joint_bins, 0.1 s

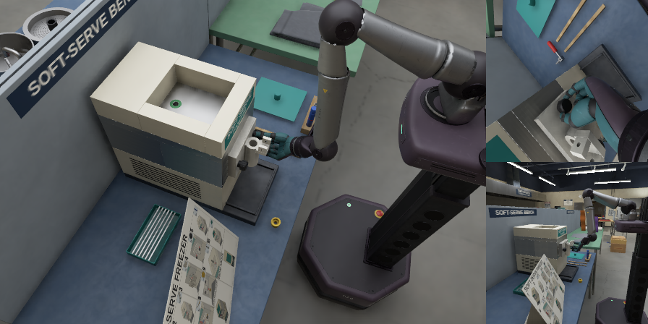R joints -10 73 17 112 -141 68 -37, 538 89 254, 100 -4 -3, -4 -34 -94, 14, tips 10 27 125, 19 66 125, 6 45 70, -10 42 62, -21 41 56. Torso joints 901. Base. Camera 405 802 1188, 14 -53 -83, -95 -31 4

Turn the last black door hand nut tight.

128 128 128 128 128 128 128 0 124 114 132 126 142 132 128 128 128 128 128 128 128 128 128 128 128 128 128
